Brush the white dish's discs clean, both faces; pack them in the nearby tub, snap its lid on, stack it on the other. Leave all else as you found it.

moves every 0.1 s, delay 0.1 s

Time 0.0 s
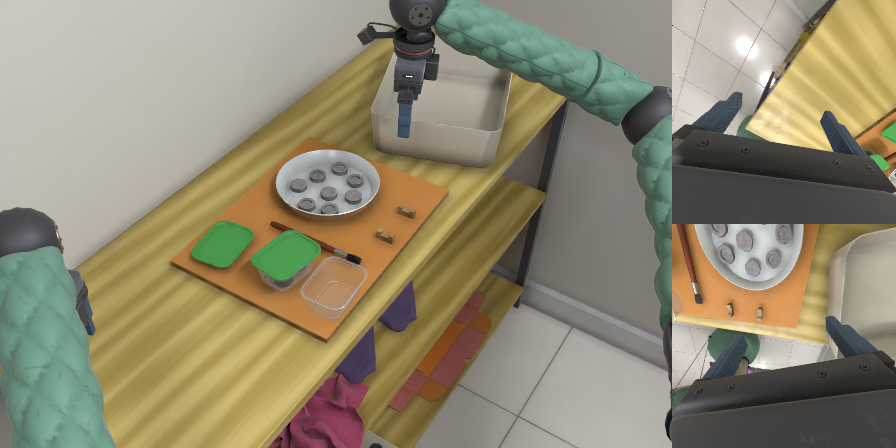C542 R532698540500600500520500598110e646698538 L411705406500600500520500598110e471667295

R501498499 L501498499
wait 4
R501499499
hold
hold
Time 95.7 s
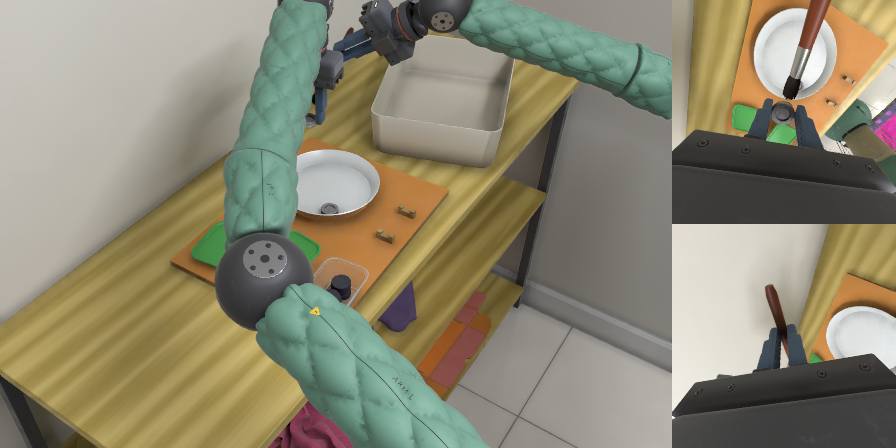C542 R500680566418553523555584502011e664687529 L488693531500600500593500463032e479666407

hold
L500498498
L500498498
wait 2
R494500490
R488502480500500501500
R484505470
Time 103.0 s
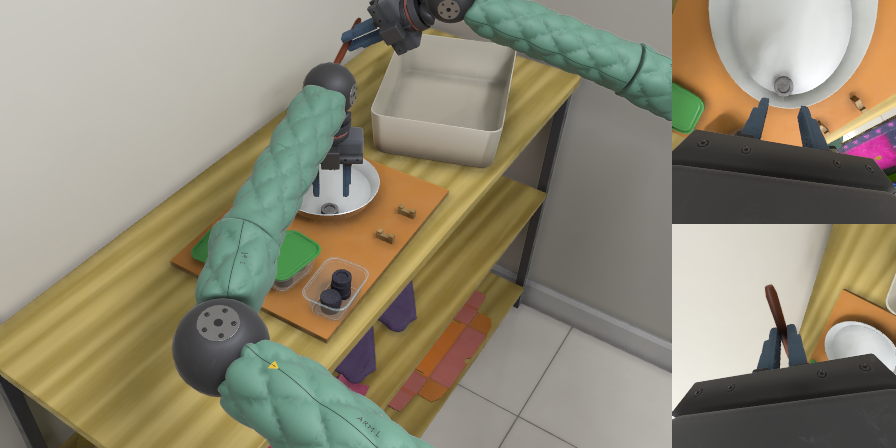C542 R504680575418552523554584502011e665689529 L497728522501600499600499502042e468685399

L499513500e504510506
Le504508506
hold
hold
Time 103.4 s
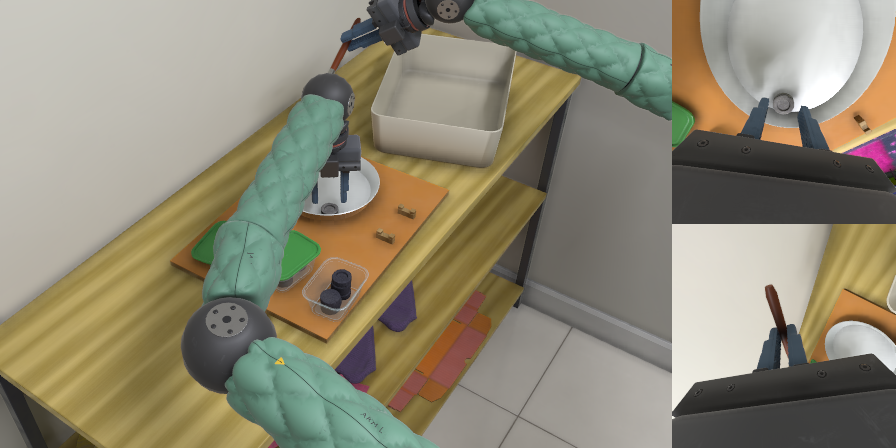C542 R504679575418552523554584502011e666688529 L496733523500600500600500504042e468686399

hold
hold
L499498499
hold
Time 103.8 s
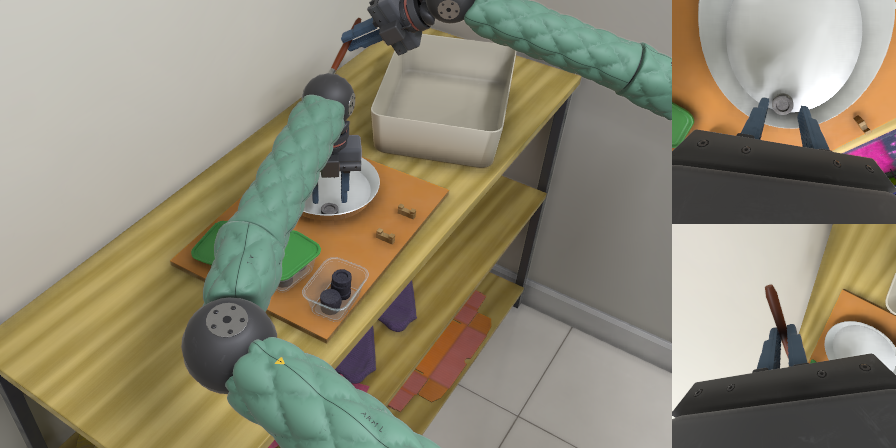C542 R504680575418552523554584502011e665688529 L496733523500600500600500504042e468686399

hold
hold
L500509499
L499518499
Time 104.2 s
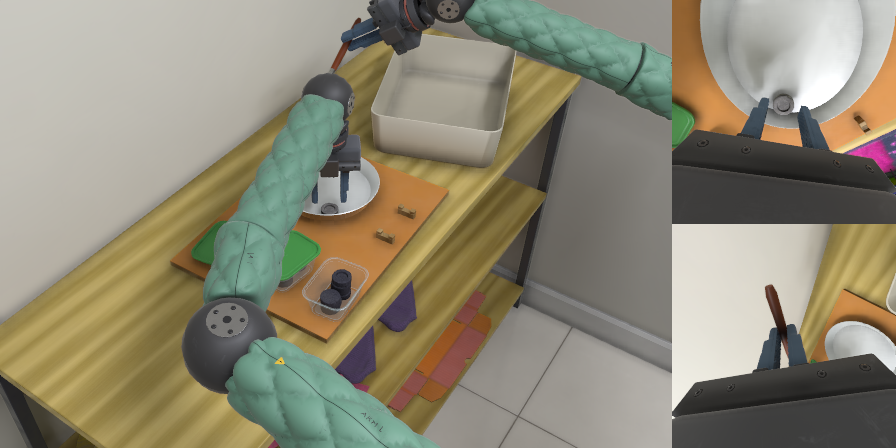C542 R504680575418552523554584502011e665688529 L496734523500600500600500504042e468687399

L499515498
L500505498501499500500
hold
hold
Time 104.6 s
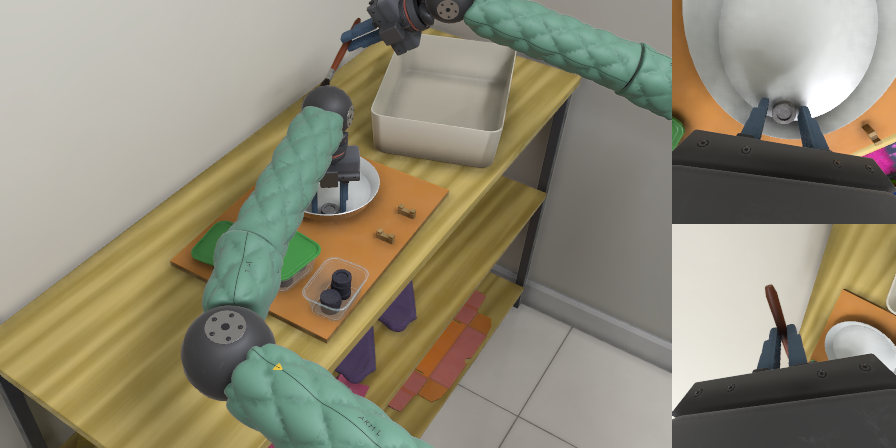C542 R504680575418552523554584502011e665688529 L496739523500600501600500505042e467690399

hold
L499499499500500500494
hold
hold
L500498498500500500494
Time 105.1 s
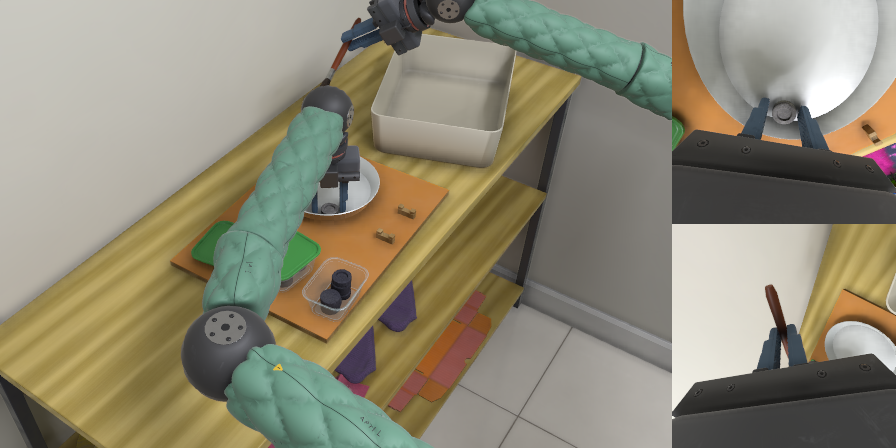C542 R504680575418552523554584502011e665688529 L496739523500600501600500505036e467690399

hold
L500498499500500500494
hold
hold
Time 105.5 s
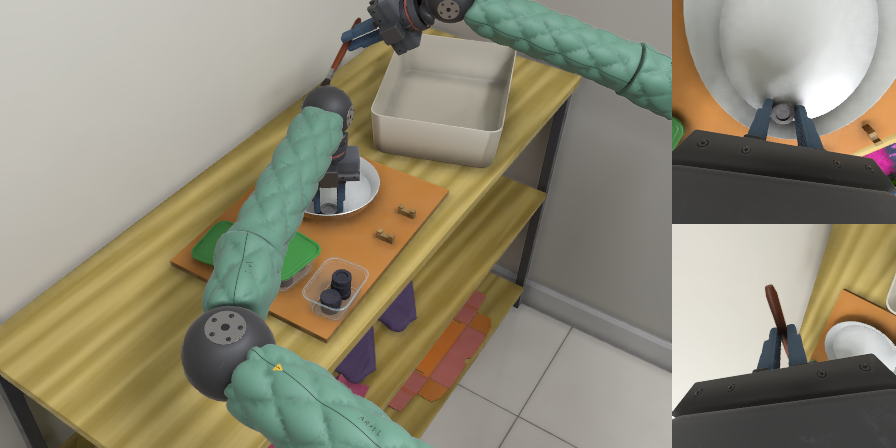C542 R504680575418552523554584502011e665688529 L496739523500600500600500505032e468690399

L500492498
L500480498
L499465500500503500500e509486509
L496454502500507500500e511479509
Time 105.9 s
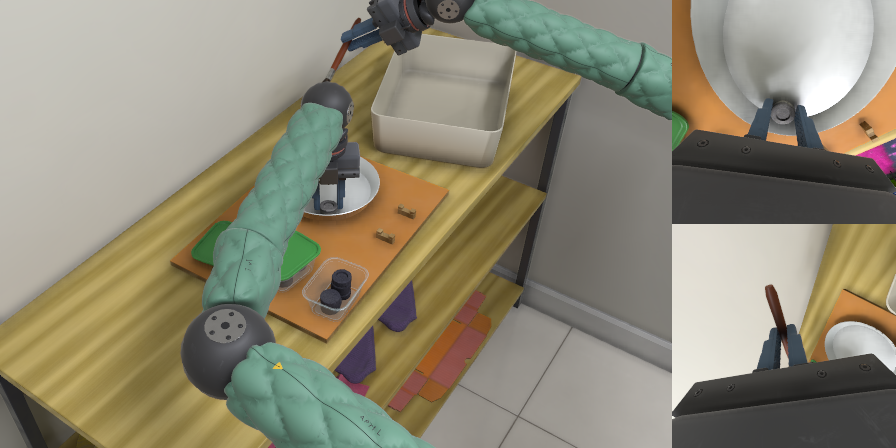C542 R504680575418552523554584502011e665688529 L496734523500600500600500504032e468686399

L493446505500511501500
L489444508500515501500
R498498494 L488446508500518500500
R495499485 L486446508501518500500e520478517
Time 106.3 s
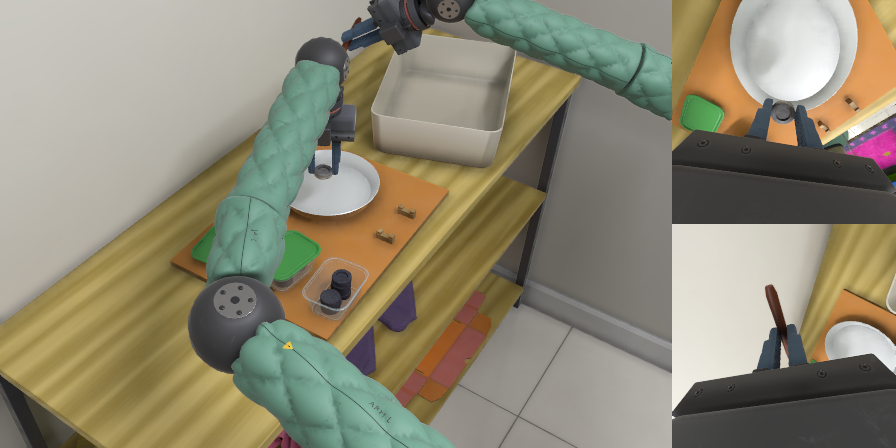C542 R504680575418552523554584502011e665688529 L492712527500600500599500486032e473675403

R492499478e491499500 L489453507501516500500e521479517
R492498476500500499500 L491462505500512501500
R494497481 L495476503500508501500
L498490501
